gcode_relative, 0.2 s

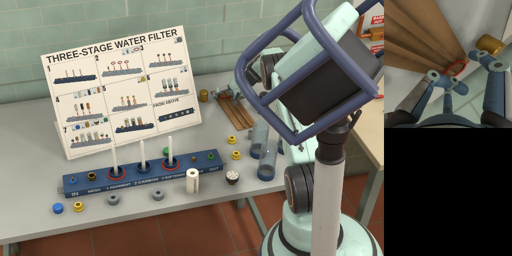R 351 -677 12, 50 -28 -82, 72 -41 57, 73, tips 0 29 102, 45 26 147, -46 26 147. Base. Camera -3 930 1266, 22 -72 -65, -95 -30 1

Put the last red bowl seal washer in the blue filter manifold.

G91 G1 X0.0 Y0.0 Z0.0 A0.0 B0.0 C0.0 S58.9
M100 (index) -10.3 -5.3 1.1
M100 (middle) 11.7 -5.3 1.0
